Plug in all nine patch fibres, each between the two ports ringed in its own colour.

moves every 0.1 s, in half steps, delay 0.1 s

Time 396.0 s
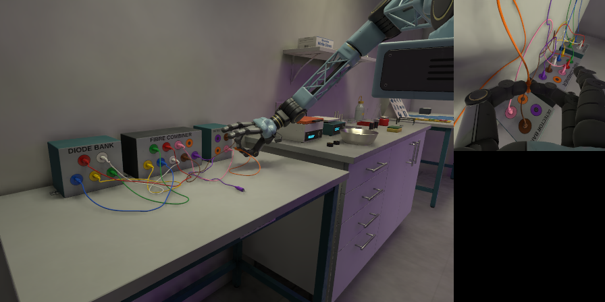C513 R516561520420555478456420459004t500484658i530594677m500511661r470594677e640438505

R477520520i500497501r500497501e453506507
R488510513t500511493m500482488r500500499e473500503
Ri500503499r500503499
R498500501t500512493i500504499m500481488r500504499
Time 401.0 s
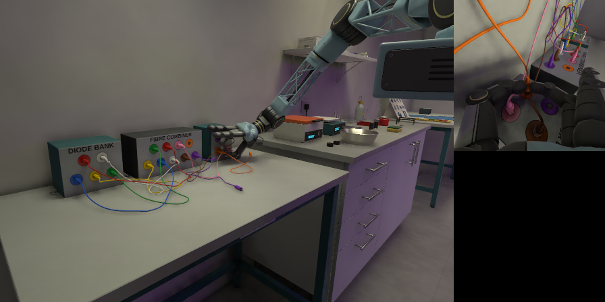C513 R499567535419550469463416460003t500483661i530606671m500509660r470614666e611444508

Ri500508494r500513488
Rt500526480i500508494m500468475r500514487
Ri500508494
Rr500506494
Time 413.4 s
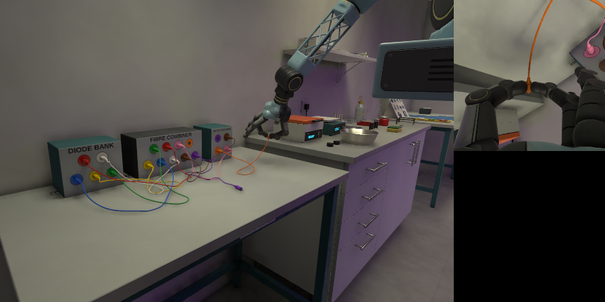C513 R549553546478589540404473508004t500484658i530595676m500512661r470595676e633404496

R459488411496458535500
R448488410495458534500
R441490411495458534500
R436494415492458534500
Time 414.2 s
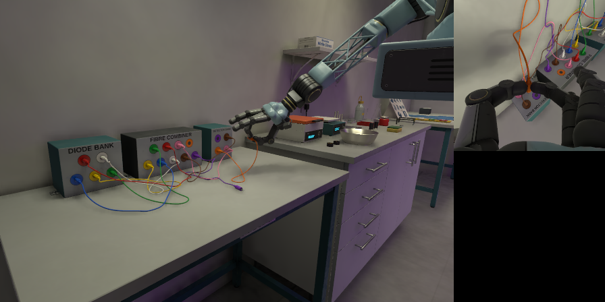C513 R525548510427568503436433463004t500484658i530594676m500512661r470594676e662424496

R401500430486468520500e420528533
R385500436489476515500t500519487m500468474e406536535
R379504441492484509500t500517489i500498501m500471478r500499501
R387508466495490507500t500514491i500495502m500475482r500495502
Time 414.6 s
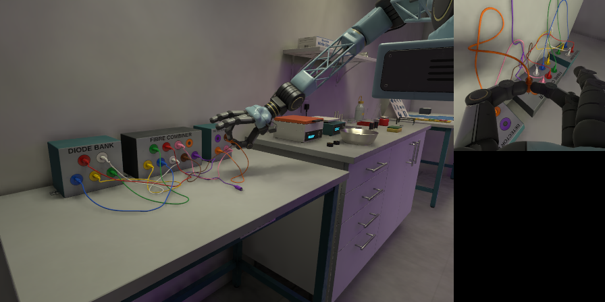C513 R503548495420557482453422458004t500484658i530594676m500512661r470594676e646430502

R403514492t500512493i500496502m500478485r500496502
R424518516t500515491i500499500m500475482r500499500
R446522532498500501500t500517489i500502499m500472478r500502499
R467518535t500519487i500503499m500469475
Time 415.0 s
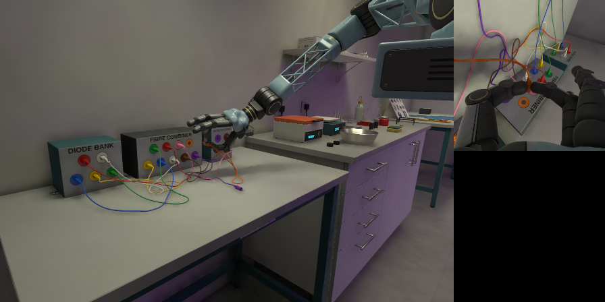C513 R484551494420555478457420458004t500484658i530591678m500512661r470591678e627435506

R480512526t500517489i500501500m500471478
R492506512t500514491i500499500m500475482r500499500
R498502504t500511494i500497501m500480487r500498501
Rt500510495i500499500m500482488r500499500
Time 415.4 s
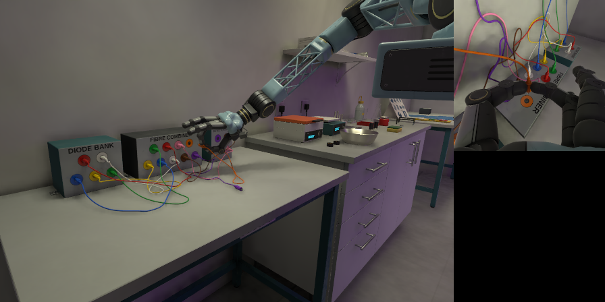C513 R480554499420555477457420458004t500484658i530592677m500512661r470592677e620436507

Ri500502500r500501500
Ri500502499r500502499
hold
hold
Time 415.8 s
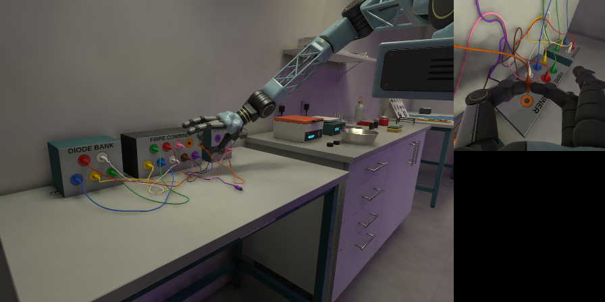C513 R480554499419555478457420458004t500483659i530593677m500511660r470593677e620437507

Rt500511493i500512494r500511495
Ri500521489r500520489
Ri500520488r500520488
Ri500520487r500520487
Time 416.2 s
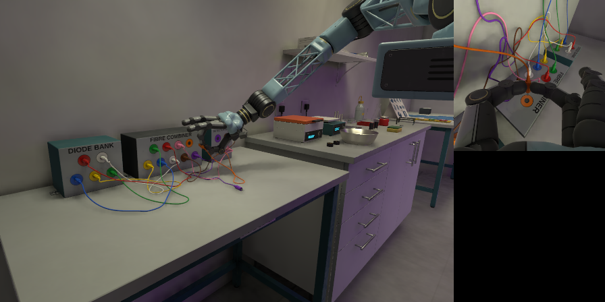C513 R480554499419555478457420458004t500483659i530602672m500511660r470602673e620437507

Ri500516488r500515489
Rr500512491
Ri500505495
Rr500504496
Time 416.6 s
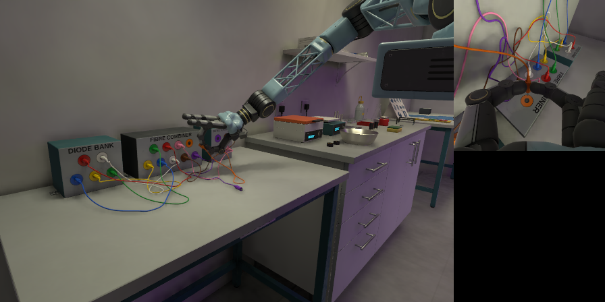C513 R480554499419555478457420458004t500483659i530625657m500511660r470622659e620437507

hold
hold
R495500504501494492500e454460493
R489500509501486480500e398414481
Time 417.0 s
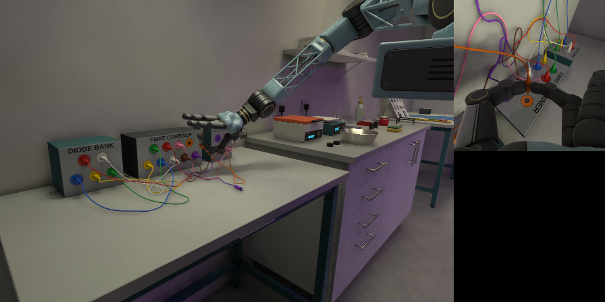C513 R480554499419555478457420458004t500483659i530622660m500511660r470623659e620437507

R481496512502482475500
R481496514500482476500
R482494519500482476500e371432456
R480496520499482474500e386454459
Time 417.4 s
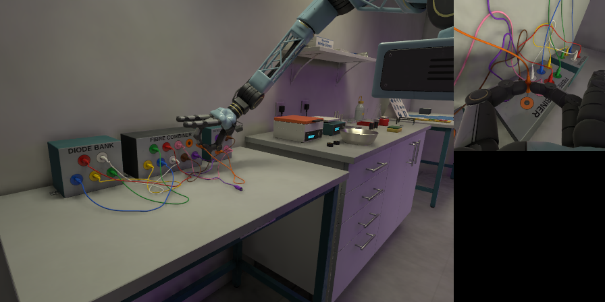C513 R478554502433567469450428452004t500483659i530621660m500511660r470623659e597420502

R479496518498488480500
R480500517
R485500516e464496486
R489500512502500499500e471496488
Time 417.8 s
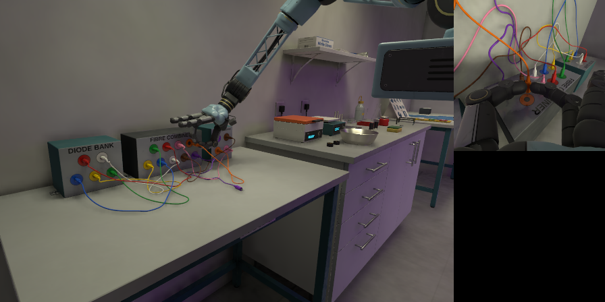C513 R474553505443573463446433450004t500483659i530621660m500511660r470623659e580414496

R488498511e478496490
R491500508e481500493
R494500508e485500495
Re492500497
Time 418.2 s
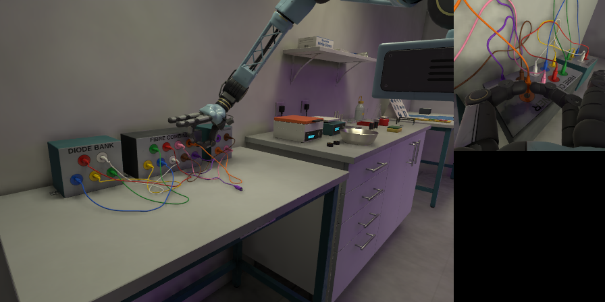C513 R472553508443574464446433449004t500483659i530621660m500511660r470623659e575414494

hold
hold
R500500500501498502500t500503498i500503497m500492495r500502498
Rt500506497i500502498m500493497r500501499e492498497
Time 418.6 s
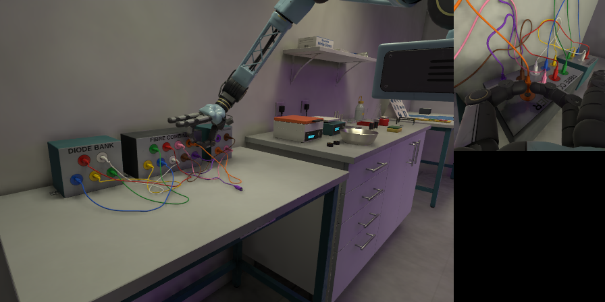C513 R472553508443574464446433449004t500483659i530621660m500511660r470623659e574414493

R502500499t500510494i500498501m500488493r500497502
Rt500513492i500495504m500483490r500494505
R498500501t500514491i500493505m500481488r500492506e492500497
R497500505t500514492i500494504m500482488r500494505e483498493
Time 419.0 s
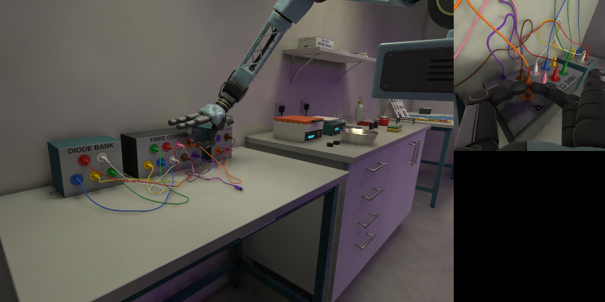C513 R472554508443574464447433448004t500483659i530614666m500511660r470615665e573413493

R494500505i500496502m500481488r500495503
R494500505r500498501
R492500507t500516490i500503498m500478485
R492500507t500518488i500504497m500475482r500495503
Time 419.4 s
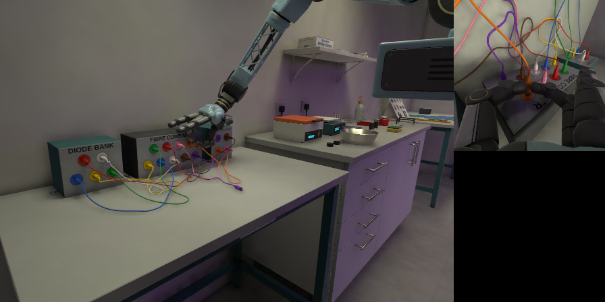C513 R471554509443574464447433448004t500484659i530604673m500511660r470608670e571413492

Rt500520486m500472479r500494504
Rt500522484m500469476
Rt500524482i500505497m500467473r500496502
Rr500499500
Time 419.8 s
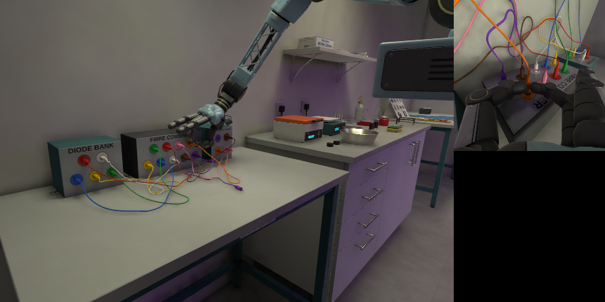C513 R471554509443574464447433448004t500484660i530602674m500511660r470603673e570414492

Ri500508495r500509494
Ri500509494r500518487
Ri500509494r500519486
Ri500509493r500517487
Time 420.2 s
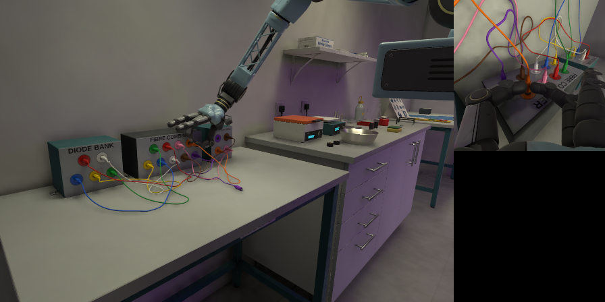C513 R471554509443574464446433448004t500484660i530611668m500511660r470613666e570414492

Ri500509493
Ri500511491
Ri500509492
hold
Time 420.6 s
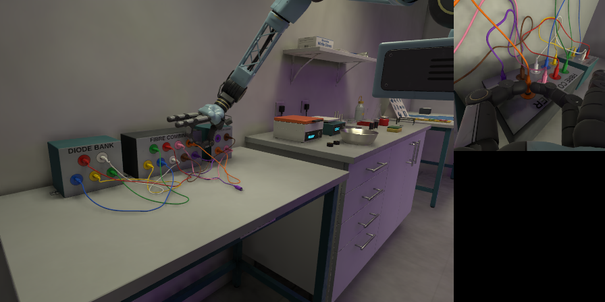C513 R471554509443574464446433448004t500484660i530622659m500511660r470626656e570414492

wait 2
R497500503501502502500t500513492i500502499m500481488
R498502501503502503500t500500499i500501500m500499500
R500502500503502503500t500499500m500501500
R500502500503502503500i500499501
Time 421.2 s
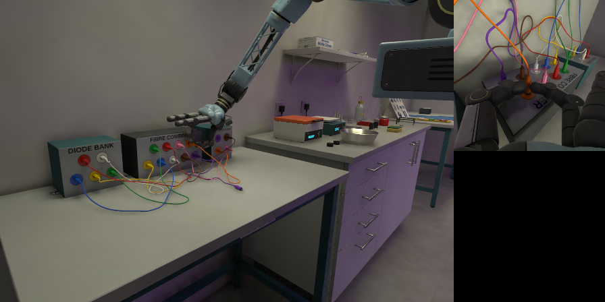C513 R471554509442573465447433448004t500484660i530624657m500511660r470626656e571413492

Rt500498501m500501500
R502500496501502502500t500498500m500502500
R512500487504506505500t500494500m500505500
R524502476505510509500t500496499i500502499r500499501
